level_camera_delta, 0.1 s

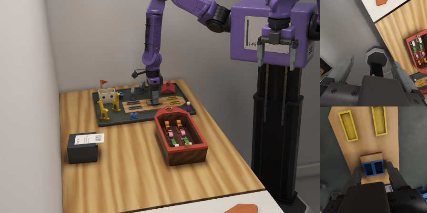R -69 880 2076, 0 100 0, 21 0 -98, 63. L 355 493 1411, 0 100 0, -87 0 49, 94. Base. Camera 1739, -2 41 91, 100 4 0

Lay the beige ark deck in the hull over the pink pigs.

R500509500500500500500 L500500500 B500500500
